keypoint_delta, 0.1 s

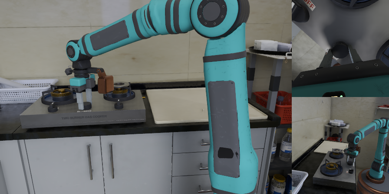R -259 314 901, 0 100 0, 35 0 94, 49. Camera 402, 0 30 95, 100 2 0

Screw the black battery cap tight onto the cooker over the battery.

R500500500497501490503501509
